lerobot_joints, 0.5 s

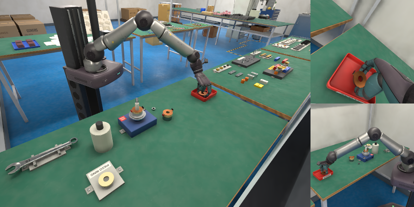R joints -25 58 4 63 -49 45 84, 699 242 20, 0 0 -100, 90 -43 0, 44, tips 15 16 125, 25 75 125, 6 74 125, -10 43 56, -22 42 51. Torso joints 611. Base. Camera 810 -679 542, -35 74 -58, 89 46 4
{"j1.pos": -25.3, "j2.pos": 58.2, "j3.pos": 4.2, "j4.pos": 63.4, "j5.pos": -48.6, "j6.pos": 44.6, "j7.pos": 83.7, "grip.pos": 46, "thumb_x.pos": 15.3, "thumb_y.pos": 15.6, "thumb_z.pos": 124.5, "index_x.pos": 24.5, "index_y.pos": 75.4, "index_z.pos": 125.5, "middle_x.pos": 6.2, "middle_y.pos": 74.5, "middle_z.pos": 125.3, "ring_x.pos": -10.3, "ring_y.pos": 42.8, "ring_z.pos": 56.3, "little_x.pos": -22.1, "little_y.pos": 42.2, "little_z.pos": 51.0, "t1.pos": 610.9, "forward.pos": 0.0, "left.pos": 0.0, "turn_left.pos": 0.0}

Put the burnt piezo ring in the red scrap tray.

{"j1.pos": -25.3, "j2.pos": 58.2, "j3.pos": 4.2, "j4.pos": 63.2, "j5.pos": -48.6, "j6.pos": 44.7, "j7.pos": 83.7, "grip.pos": 62, "thumb_x.pos": 15.2, "thumb_y.pos": 9.0, "thumb_z.pos": 124.5, "index_x.pos": 24.0, "index_y.pos": 84.3, "index_z.pos": 125.4, "middle_x.pos": 6.3, "middle_y.pos": 83.5, "middle_z.pos": 125.2, "ring_x.pos": -10.3, "ring_y.pos": 41.5, "ring_z.pos": 61.6, "little_x.pos": -21.5, "little_y.pos": 40.4, "little_z.pos": 55.6, "t1.pos": 610.9, "forward.pos": 0.1, "left.pos": -0.1, "turn_left.pos": 0.0}
